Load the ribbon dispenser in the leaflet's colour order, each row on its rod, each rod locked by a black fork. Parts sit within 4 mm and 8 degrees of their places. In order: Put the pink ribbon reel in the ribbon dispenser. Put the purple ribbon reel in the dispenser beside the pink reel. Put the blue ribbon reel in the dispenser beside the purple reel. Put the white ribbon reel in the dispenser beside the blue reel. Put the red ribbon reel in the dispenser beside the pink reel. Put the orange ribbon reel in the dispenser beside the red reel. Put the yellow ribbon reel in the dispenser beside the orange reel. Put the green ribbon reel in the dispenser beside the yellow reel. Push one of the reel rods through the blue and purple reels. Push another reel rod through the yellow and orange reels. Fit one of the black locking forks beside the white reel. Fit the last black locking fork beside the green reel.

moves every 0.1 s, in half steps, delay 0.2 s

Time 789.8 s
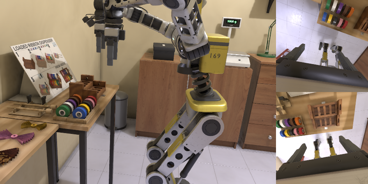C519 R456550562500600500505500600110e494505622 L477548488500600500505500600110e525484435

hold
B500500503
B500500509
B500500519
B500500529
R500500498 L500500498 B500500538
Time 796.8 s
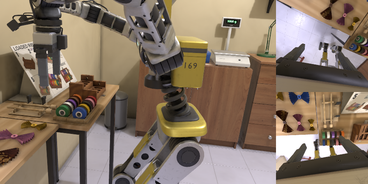C519 R413550489500600500496500600110e446505553 L441548418500600500496500600110e493484369

hold
hold
R509510506500500500460
R521522515500500500460
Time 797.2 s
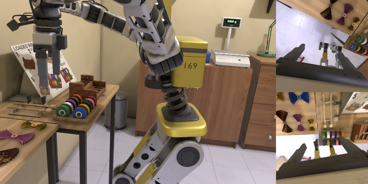C519 R413550489500600500496500600110e446505552 L441548417500600500496500600110e493484369

R539540528500504500460
R555554538500506500460
R565562546500510500473
R568564549500512500500
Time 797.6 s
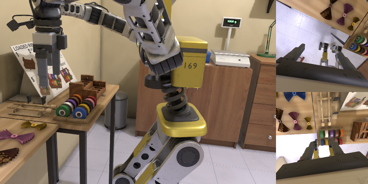C519 R421558494500600500498500600030e447508561 L441548417500600500496500600110e493484369

R569566547500514498500
R567568547500514498500
R566572544500512500500e528528554
R562576543500510500500e527528543
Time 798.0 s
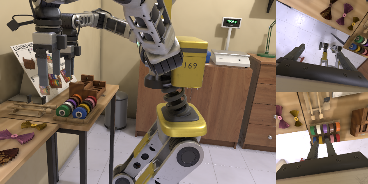C519 R435572504500600500508500600026e453514574 L441548417500600500496500600110e493484369

R553576537500508498500
R544572531
R528556519
R514538510
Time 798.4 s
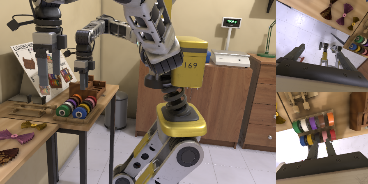C519 R447588512500600500514500599026e458521583 L441548417500600500496500600110e493484369

R503518503
R500506500
hold
R500500500
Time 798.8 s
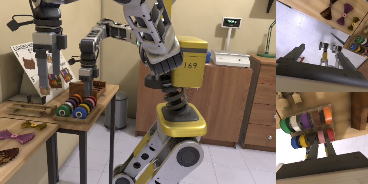C519 R449593514500600500514500599026e458524584 L441548417500600500496500600110e493484369

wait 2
R500508500
R500518500
R500526500
R498528500
R500524500
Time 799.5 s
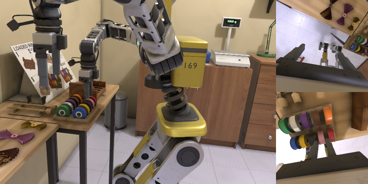C519 R449596514500600500514500599026e458526583 L441548417500600500496500600110e493484369

R500516500
hold
hold
R500500500500500500474
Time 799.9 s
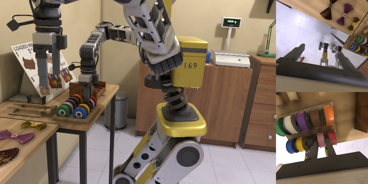C519 R449600514500600500514500599026e457528583 L441548417500600500496500600110e493484369

hold
hold
hold
R500498500
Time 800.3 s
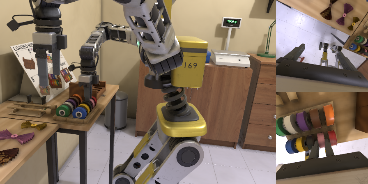C519 R449600514500600500514500599019e457528583 L441548417500600500496500600110e493484369

R500486500
R500468500
R499440504
R494418509e515454514
R485414529500500500500
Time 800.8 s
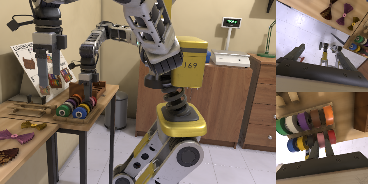C519 R449595514500600500514500599019e459525584 L441548417500600500496500600110e493484369

R475422554
R466436572
R460450583
R456464588
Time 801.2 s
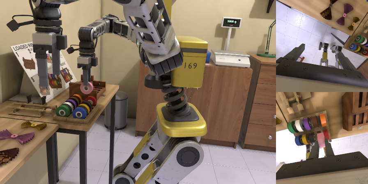C519 R445578522500600500514500599019e468518592 L441548417500600500496500600110e493484369

R455474592
R457482595
R459492595
R462510590
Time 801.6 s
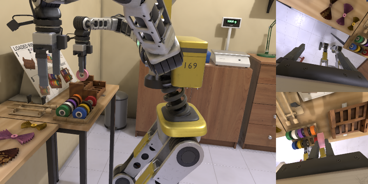C519 R435570541500600500514500599019e479520600 L441548417500600500496500600110e493484369

R467524578e526508512
R480530551
R490526524
R498516508
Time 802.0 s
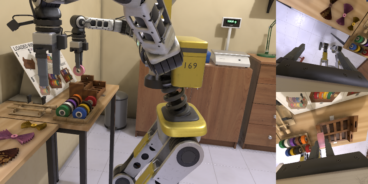C519 R428573559501600500514500599019e485522603 L441548417500600500496500600110e493484369

R500506502
hold
hold
hold
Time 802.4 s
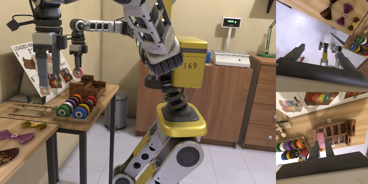C519 R427576561500600500514500599019e486522603 L441548417500600500496500600110e493484369

R500512500
R500526500
R500544500
R502556500
R502554500
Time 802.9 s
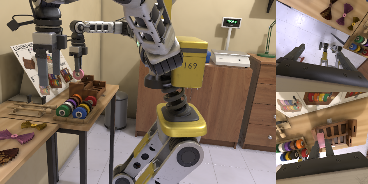C519 R427580561500600500514500599019e485524603 L441548417500600500496500600110e493484369

R500542500
R498528500
R500518500
hold
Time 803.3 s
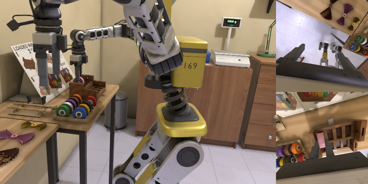C519 R427590561500600500514500599019e485526603 L441548417500600500496500600110e493484369

R500504500500500500510
R500502500500500500506
R499500498
R499488498
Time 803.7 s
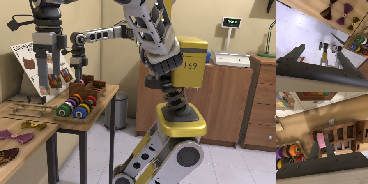C519 R428592561500600500514500599026e485526603 L441548418500600500496500600110e493484369

R499472496
R500452484
R502442466
R503454437e469474484
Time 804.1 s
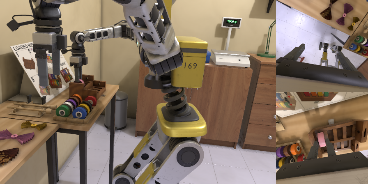C519 R427588560500600500514500599025e485525603 L441548417500600500496500600110e493484369

R504474415e451476474
R505490402
R505500400
R503510400
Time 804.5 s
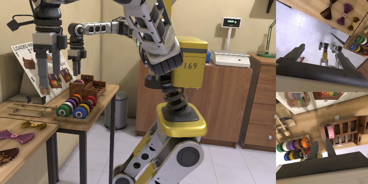C519 R428579546500600500514500599025e475521597 L441548417500600500496500600110e493484369

R503516402
R504526404e438498442
R503532408
R502540420
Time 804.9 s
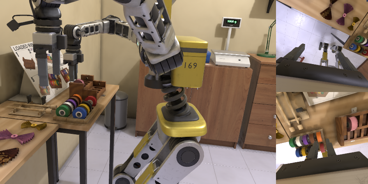C519 R429582524500600501514499599025e461520586 L441548417500600500496500600110e493484369

R503544435
R501538459
R500528482
R499514494
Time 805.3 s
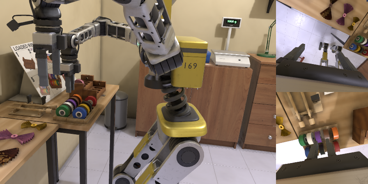C519 R430591508500600501514499599025e452523575 L441548417500600500496500600110e493484369

hold
R500500500
hold
hold
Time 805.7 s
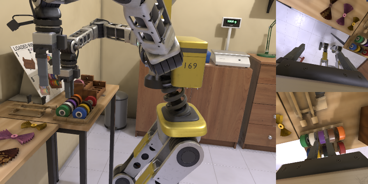C519 R430593507500600500514500599025e451524574 L441548417500600500496500600110e493484369

R500510502
R500520502
R500530500
R500534500
R500528500
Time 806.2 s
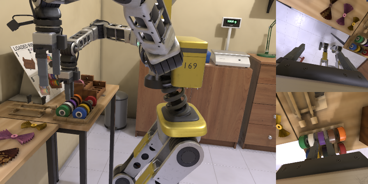C519 R430597507500600500514500599025e451526574 L441548417500600500496500600110e493484369

R502518500
hold
hold
R498500500500500500474
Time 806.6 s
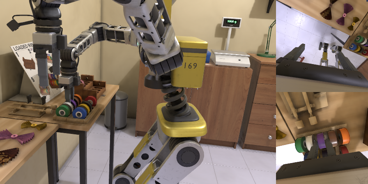C519 R430601507500600500514500599025e451528574 L441548417500600500496500600110e493484369

hold
R500500500
hold
R500498500
R500484500
R500466500
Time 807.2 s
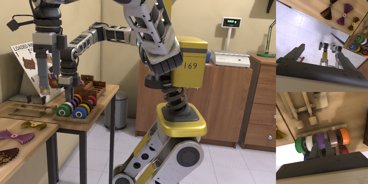C519 R430601507500600500514500599020e451528574 L441548417500600500496500600110e493484369

R500440502e505466505
R500420510e511456513
R498412533e527458535
R496420559e540466549
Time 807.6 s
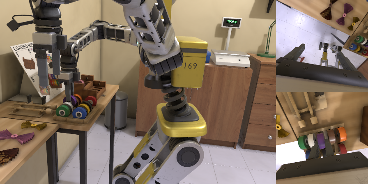C519 R429592507500600500514500599020e452522575 L441548417500600500496500600110e493484369

R496436579
R497450592
R497464598
R498474602
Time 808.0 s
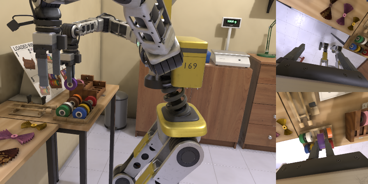C519 R429576521500600500514500599020e463517587 L441548417500600500496500600110e493484369

R500482605
R500488605
R500496605
R500502605e566510534
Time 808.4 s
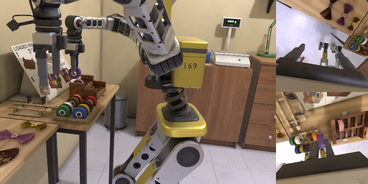C519 R429571543500600500514500599020e477520599 L441548417500600500496500600110e493484369

R502516597
R501526582
R500532553
R500528525
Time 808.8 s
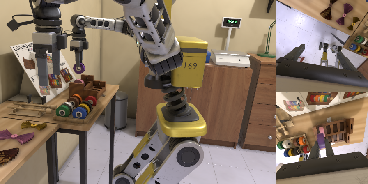C519 R429572564500600500514500599020e490523605 L441548417500600500496500600110e493484369

R498516508
R500506502
hold
hold
